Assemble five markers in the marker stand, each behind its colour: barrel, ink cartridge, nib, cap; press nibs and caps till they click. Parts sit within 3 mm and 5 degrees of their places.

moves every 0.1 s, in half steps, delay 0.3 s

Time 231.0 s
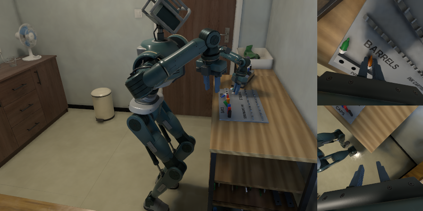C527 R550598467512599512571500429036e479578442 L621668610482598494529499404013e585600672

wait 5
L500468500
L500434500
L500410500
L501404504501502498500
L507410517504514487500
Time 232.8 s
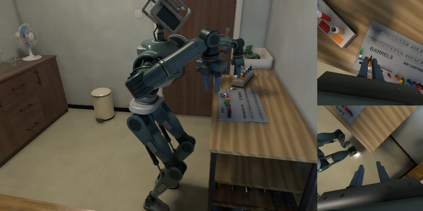C527 R550598467512599512571500429036e479578442 L628640620517598498494499400012e576591684

L525492535480544456500
L522490530478544462500
L519490527477540466500
L515490526476536468500
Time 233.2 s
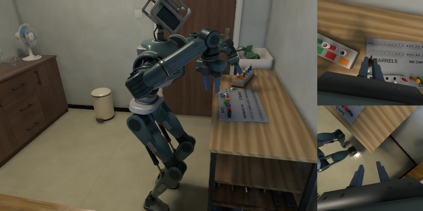C527 R550598467512599512571500429036e479578442 L634639628547586479461499408012e557591696

Re500500500 L514490523479530473500e468506509
L513490521480528477500e484516505
Re502502499 L511492518479528479500e491520501
L509492519477528480500
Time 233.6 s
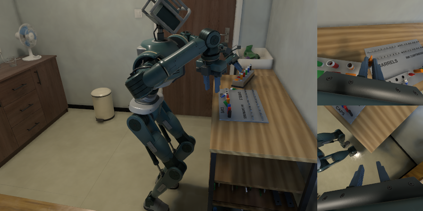C527 R550598467512599512571500429036e479578442 L638637635557563448433499425012e542590702

L509490517475530480500
L507492519472532481500
L509486526465538479500
L509486532460540479500
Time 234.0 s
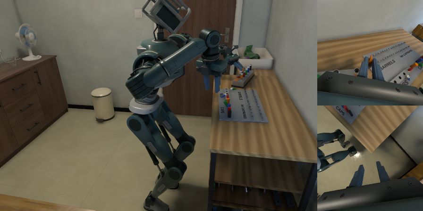C527 R550598467512599512571500429036e479578442 L641635640553545428420499440012e542594702

L510498528467532484500e586490466
Re498498499 L507514519478520489500e569502467
L502514507489510495500e534508479
hold
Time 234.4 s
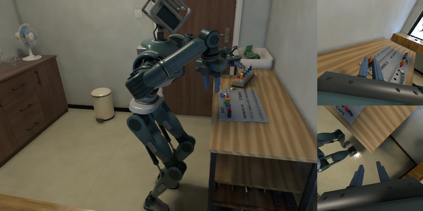C527 R550598467512599512571499429036e479579442 L642633646534518408406499465012e556592696

hold
hold
L499508502
L499516502498500499500
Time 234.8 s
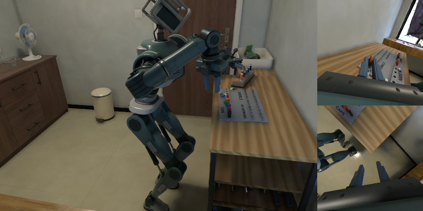C527 R550598467512599512571499429036e479578442 L643635647528510405404500471012e561594694

L500520500
L501520498
L500514500
hold
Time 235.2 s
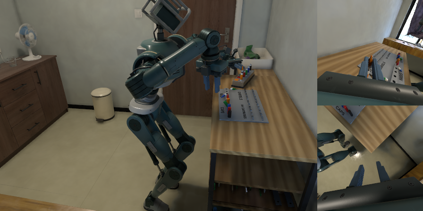C527 R550598467512599512571500429036e479578442 L643637648529510405404500471012e562594694

L500500500
hold
hold
hold
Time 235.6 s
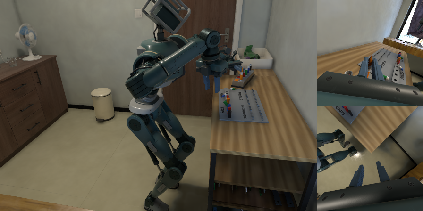C527 R550598467512599512571500429036e479578442 L643640648529509405404500471012e564595693

L500502500
L500504500
L500504500
hold
hold
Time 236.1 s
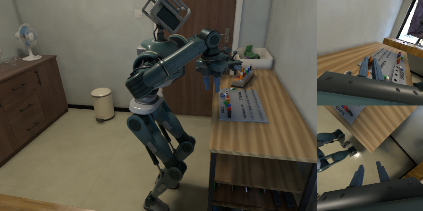C527 R550598467512599512571500429036e479578442 L643640647529509405404500471012e564595693

L500502500500500500513
hold
hold
hold
L495494515
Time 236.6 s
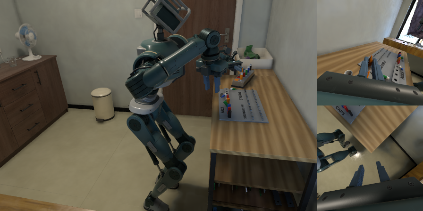C527 R550598467512599512571500429036e479578442 L643640647529509405404500471013e564595692

L486488544
L486486552511492505503
L494490532529478513500
L504490507542468519500
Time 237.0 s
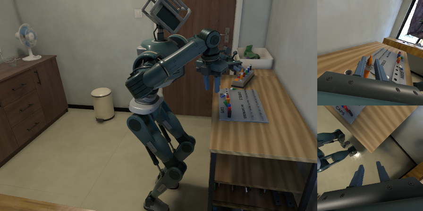C527 R550598467512599512571500429036e479578442 L643640648528509405404499471025e564595693

L508490494545464522500
L511490493545464524500
L511490493542466526500
L509490492539466529500
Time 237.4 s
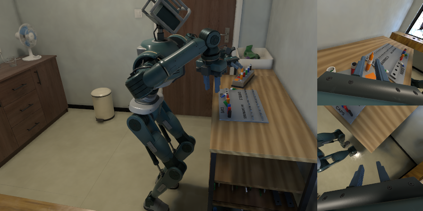C527 R550598467512599512571500429036e479578442 L641638655539529413409498458028e550593699

L506490494536466532500
L506490494536466534500
L504490493534464540500
L502488494533460542500
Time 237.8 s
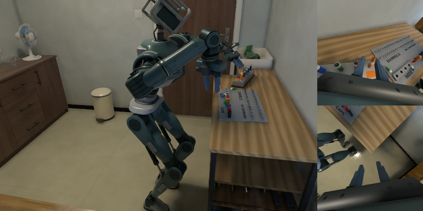C527 R550598467512599512571500429036e479578442 L643635653550564442425499434028e543590701

L500486494530458545500
L499484491528460546500
L497482489525462549500
L493484488520462550500
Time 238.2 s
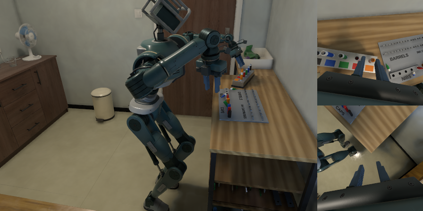C527 R550598467512599512571499429036e479578442 L644632652541586470443499418028e552590699

L493506489513470540500
Re500500500 L496530493509482526500e537498469
L497528497504490514500
hold
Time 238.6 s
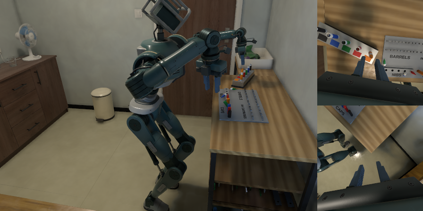C527 R550598467512599512571499429036e479578442 L643629649513599495469499405028e571590688

hold
hold
L500522500
L502542501
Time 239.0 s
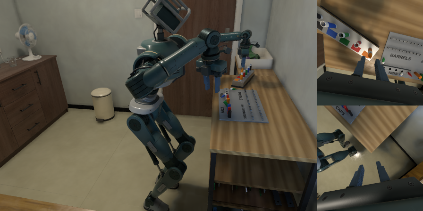C527 R550598467512599512571500429036e479578442 L642633648501600499478500402028e576590683

L502548501
L500542500
L500526500
hold
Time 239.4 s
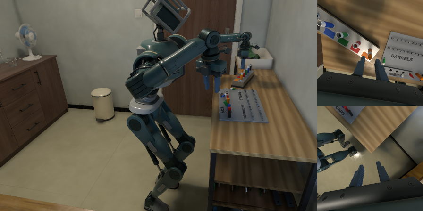C527 R550598467512599512571500429036e479578442 L643637648501600499478499402028e576591684

L500500500
L500498500500500500472
hold
hold
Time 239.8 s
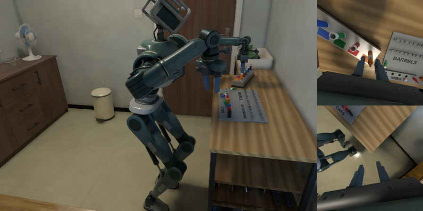C527 R550598467512599512571500429036e479578442 L643643648501600499478499402028e575593684

hold
hold
hold
L500502500
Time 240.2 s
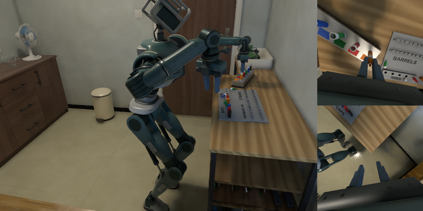C527 R550598467512599512571500429036e479578442 L643643648501600499478499402012e575593684

L500510500
L500520500
L500528500
L499536502
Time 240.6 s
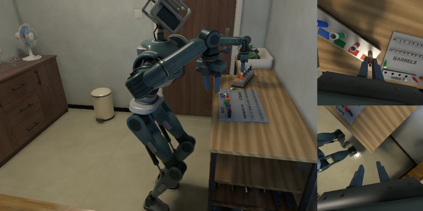C527 R550598467512599512571500429036e479578442 L643643648501600499478499402012e575593684

L499536504
L497534503
L497524503
L499510504
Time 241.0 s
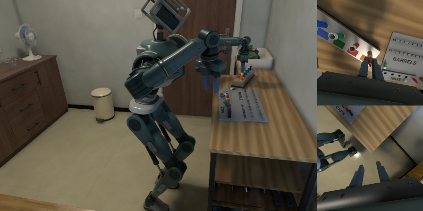C527 R549598466513598512571499429036e479578442 L643644648502600499478499402012e575593684

L499496504
L499486502
L498484499
hold
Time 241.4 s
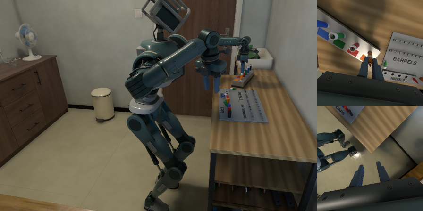C527 R550598467512599512571500429036e479578442 L643643648501600499478499402012e575593684

hold
hold
L500510500
L500518500500500500513
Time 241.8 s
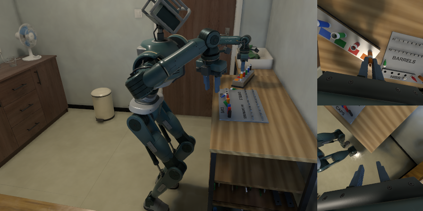C527 R550598467512599512571500429036e479578442 L643641648501600499478499402012e575593684

L500514500
hold
hold
L500496500
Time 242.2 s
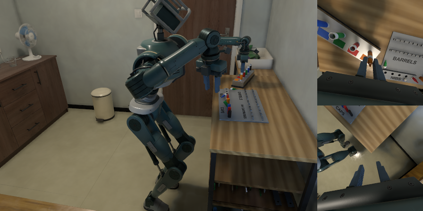C527 R550598467512599512571500429036e479578442 L643644648501600499478499402025e575593684

L500470500
L497442495501498498507
L485440473499494498500
L470458447499488496500
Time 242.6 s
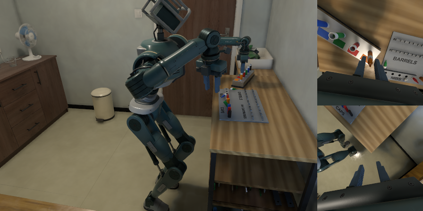C527 R550598467512599512571500429036e479578442 L643643648501600499478499402025e575593684

L455488421500482494500
L446512404500476494500e505500497
L442524396498474493500e511500491
L442526396499476491500
